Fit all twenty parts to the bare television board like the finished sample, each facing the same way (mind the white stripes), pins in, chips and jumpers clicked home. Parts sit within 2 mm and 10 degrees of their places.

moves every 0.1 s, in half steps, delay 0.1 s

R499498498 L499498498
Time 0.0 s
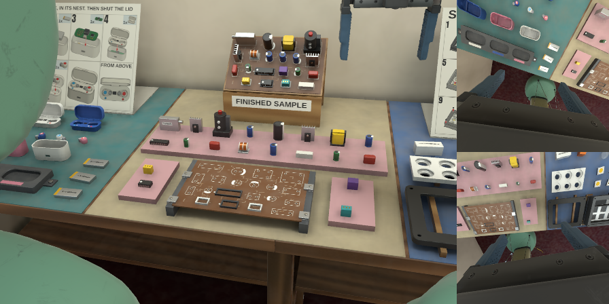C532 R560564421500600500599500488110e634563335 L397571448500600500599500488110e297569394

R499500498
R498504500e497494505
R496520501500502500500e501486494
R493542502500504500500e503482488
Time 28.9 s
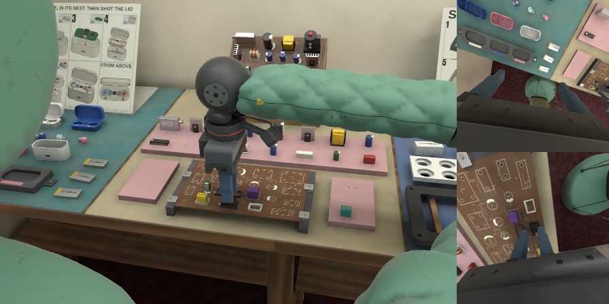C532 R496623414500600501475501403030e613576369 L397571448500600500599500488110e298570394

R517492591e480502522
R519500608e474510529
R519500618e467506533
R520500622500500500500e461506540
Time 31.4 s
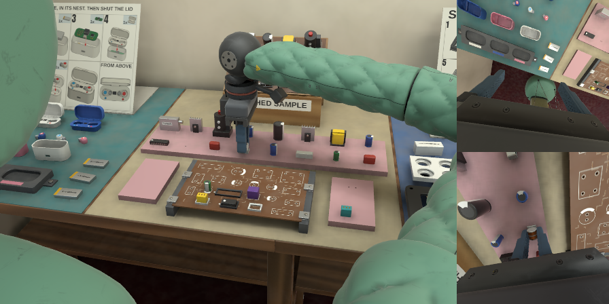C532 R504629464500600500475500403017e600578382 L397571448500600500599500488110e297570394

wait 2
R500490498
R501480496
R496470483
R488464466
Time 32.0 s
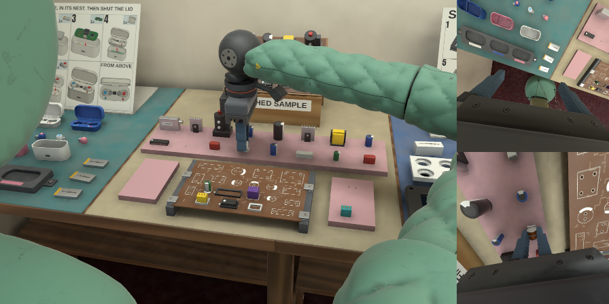C532 R504627464500600500475500403016e600578382 L397571448500600500599500488110e297570394

R477464443
R469470425
R466484413500500500500e503494497
R462496410e502500499
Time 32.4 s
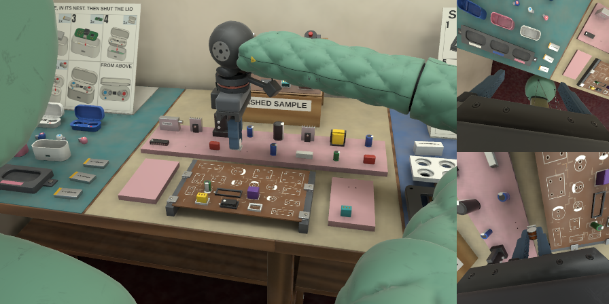C532 R499620453500600500475500403016e602575380 L397571448500600500599500488110e297570394

R466506420e500510502
R471512431e497514503
R484512457e497514503
R493508480e498508501
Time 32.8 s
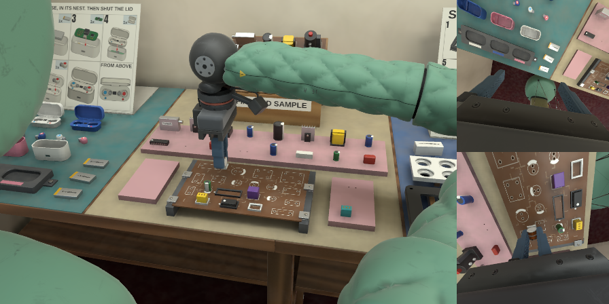C532 R491621436500600500475500403016e604575379 L397571448500600500599500488110e297570394

R500504492
hold
hold
hold
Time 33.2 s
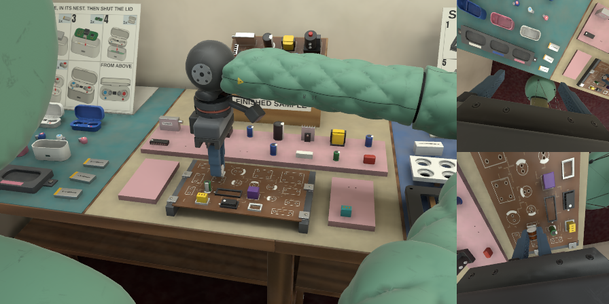C532 R490623433500600500475500403016e604575379 L397571448500600500599500488110e298570394

R500500498
R500504500
R500508498
R500508498
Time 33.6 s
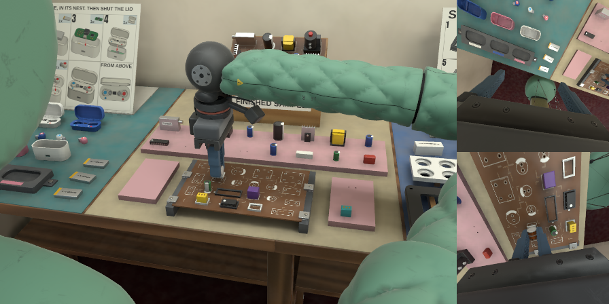C532 R490624433500600500475500403016e604576379 L397571448500600500599500488110e298570394

R500508498
R500506498
hold
hold
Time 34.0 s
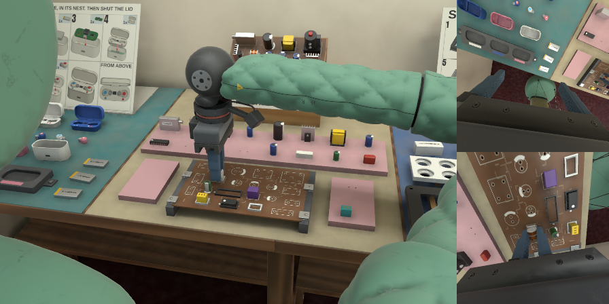C532 R490626433500600500475500403016e604577379 L397571448500600500599500488110e298570394

R500500498500498500515
R500500498500498500509
hold
R502498499
hold
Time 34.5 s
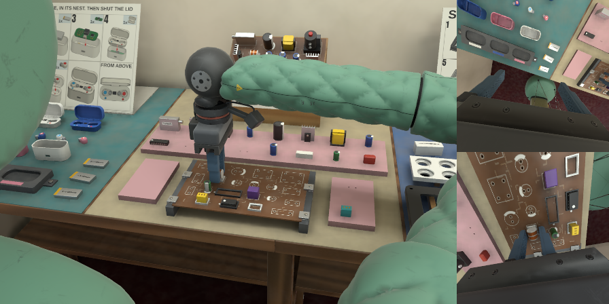C532 R490626433500600500476500403025e604577379 L397571448500600500599500488110e298570394

hold
hold
R500484498
R500470498
R502462500
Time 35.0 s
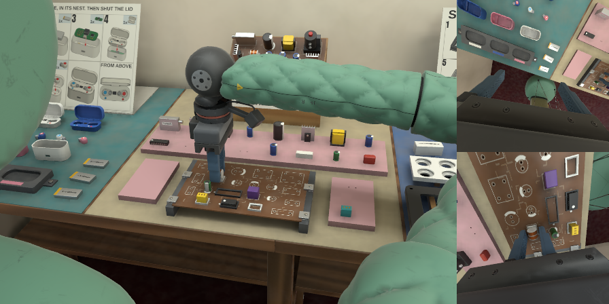C532 R490625433500600500476500403025e604576379 L397571448500600500599500488110e298570394

R500462508
R499478529
R498498551
R495508571
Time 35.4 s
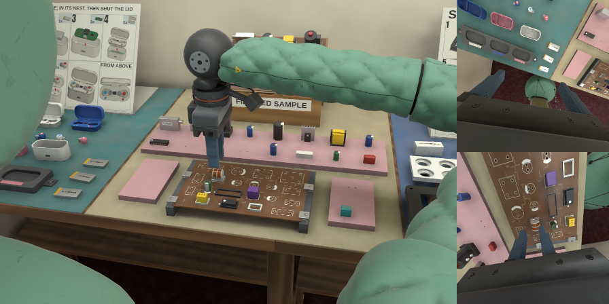C532 R490618436500600500476500403025e602574380 L397571448500600500599500488110e298570394

R494512583
R496512585502498500500
R496512585e454508536
R497512573e455502532
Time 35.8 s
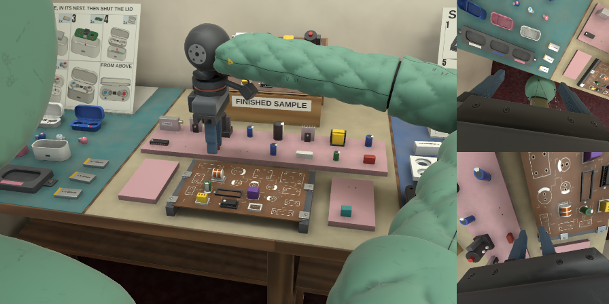C532 R488621454500600499476499403025e595575387 L397571448500600500599500488110e298570394

R496510559e462510528
R499508537e472514520
R500502516502498500500
R503500503
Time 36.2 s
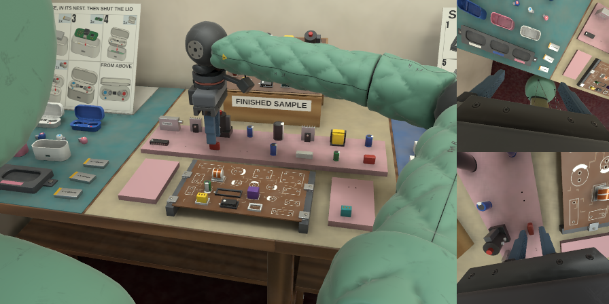C532 R487624468500600500477500403025e588576392 L397571448500600500599500488110e298570394

R502498499
hold
hold
R500504498500502500500
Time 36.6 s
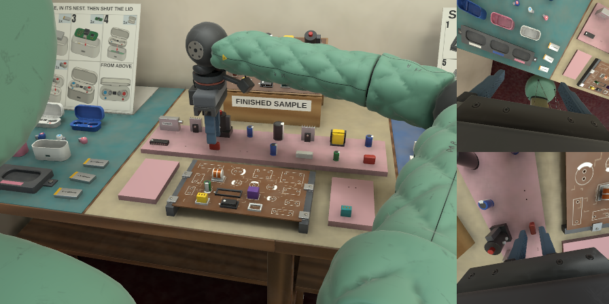C532 R487624468500600500477500403025e588576392 L397571448500600500599500488110e298570394

R502510499
R502514499500502500500
R502514499
R501512496
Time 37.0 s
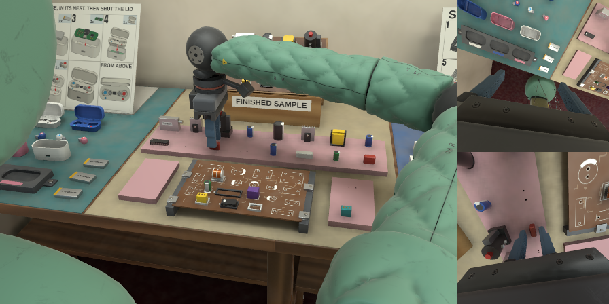C532 R487627469500600500476500403025e588577392 L397571448500600500599500488110e298570394

R501506496
R500502498
hold
R502498499500500500475
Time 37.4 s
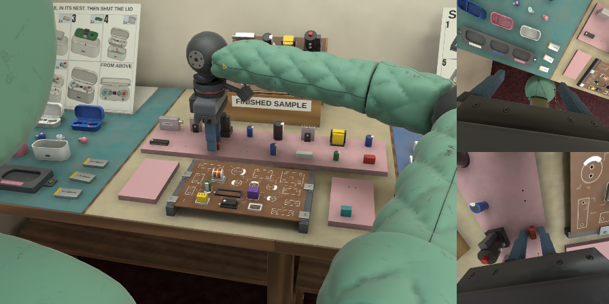C532 R487629468500600500476500403025e588578392 L397571448500600500599500488110e298570394

hold
hold
R500496498
hold
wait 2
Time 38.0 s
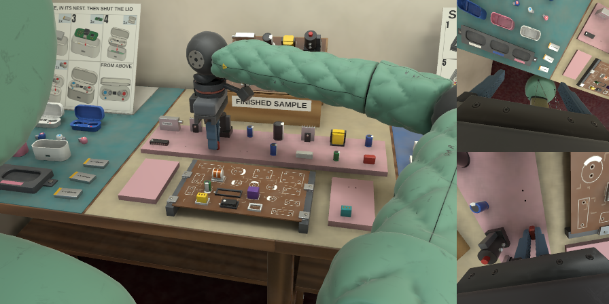C532 R487629468500600500476500403011e588578392 L397571448500600500599500488110e298570394

R502490499
R501480496
R499470485500490500500
R496466474500476500500
R491466454500456500500
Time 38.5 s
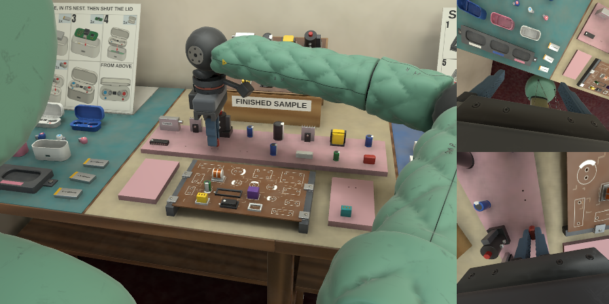C532 R487626467500600500479500402011e588576391 L397571448500600500599500488110e298570394

R487472437500440500500
R483484426500428500500
R481494417498418500500
R481498411498412500500e510506492
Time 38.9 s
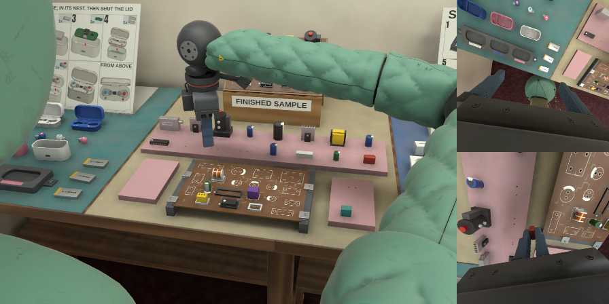C532 R484620455500600501523501403011e592574389 L397571448500600500599500488110e297570394

R479498408498410500500e508504494
R479498410498412500500e508508494 Le507498506
R482500422498422501500e507512496
R485504435500436502500e505514497
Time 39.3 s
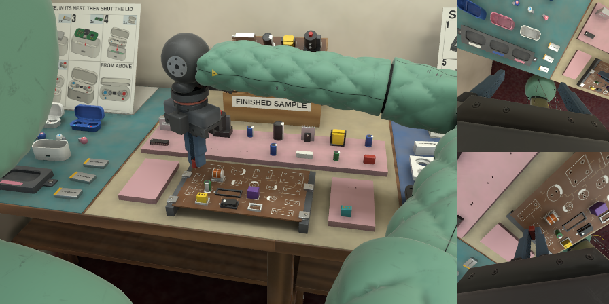C532 R479621436501600501579500439011e595575387 L397571448500600500599500488110e298570394

R489512446500448500500e500516500
R493510468498468500500
R497504485498486500500
hold
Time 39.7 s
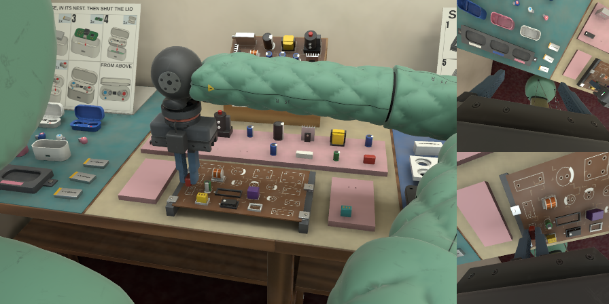C532 R477622425500600500596500473011e596576386 L397571448500600500599500488110e297569394

hold
hold
R502500499
R502504499
R503508497
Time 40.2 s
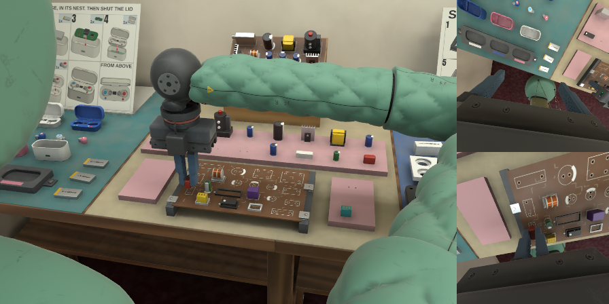C532 R476623424500600500597500475011e596576386 L397571448500600500599500488110e297569394

R501510496
R500510498
R500506498
hold
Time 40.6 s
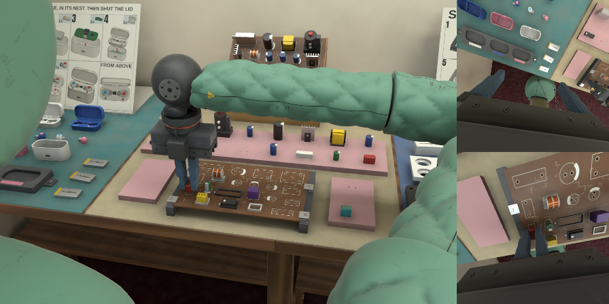C532 R477626424500600500597500475011e596578386 L397571448500600500599500488110e297569394

hold
R502498499502500500515
R502498499502500500508
hold
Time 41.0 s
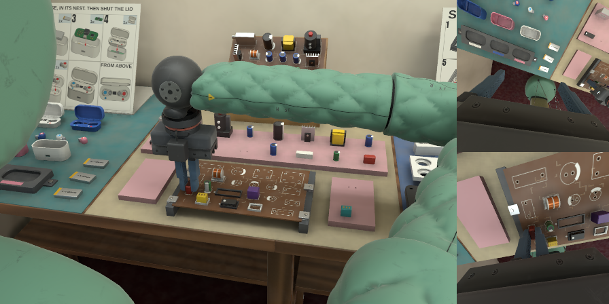C532 R477626424500600501597500475014e596578386 L397571448500600500599500488110e297569394

hold
hold
hold
R500484498
R500470500500502500500
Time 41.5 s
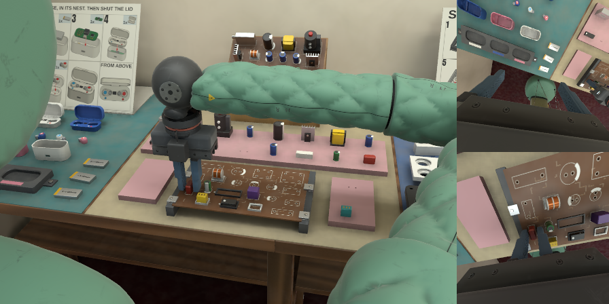C532 R477626424500600501597500475019e596578386 L397571448500600500599500488110e297569394

R495464511500512500500
R489468526500524500509
R480480549500542500500
R473494568500560500500
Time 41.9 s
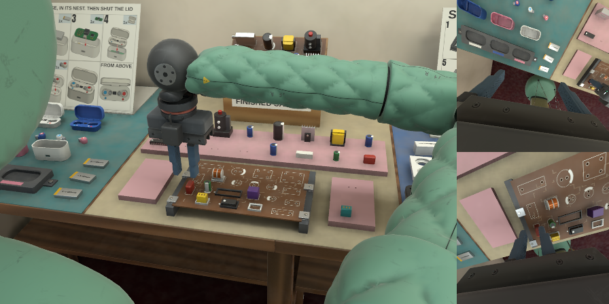C532 R475619428500600500593500462028e594575387 L397571448500600500599500488110e297569394

R465502586500574500500e441500541
R460508595502584500500e434500544
R458510603502590500500e429508545
R457512607502592500500e423508545 Le505506505
